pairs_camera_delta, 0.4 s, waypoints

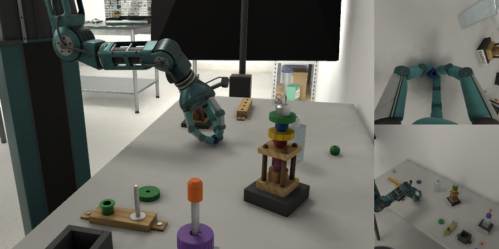R 76 28 968, 45 88 -18, -36 -1 -93, 16, tips 0 -20 152, 8 5 147, -16 9 151. Base. Camera 372, -1 -94 -33

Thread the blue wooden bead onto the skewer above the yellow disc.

position x=-4 y=-62 z=-3 rotation rx=+0.0 ry=-2.9 rz=-1.1 grip=-15 thumb thumb_x=+0 thumb_y=+8 thumb_z=-3 index index_x=+0 index_y=+0 index_z=+0 middle middle_x=+10 middle_y=-6 middle_z=-5
